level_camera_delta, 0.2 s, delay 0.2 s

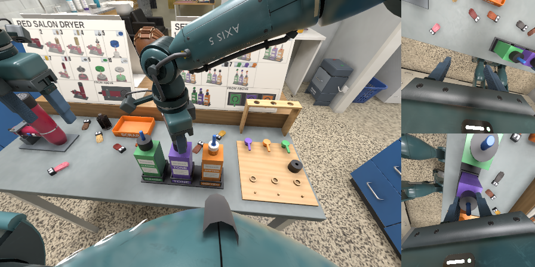R -56 306 262, 2 100 0, -39 1 92, 36. L -323 208 252, 0 100 1, 100 0 -3, 76. Base. Head 5 46. Camera 465, 0 72 70, 100 0 0

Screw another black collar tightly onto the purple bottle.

R500500502501493500511 L500500500 B500500500
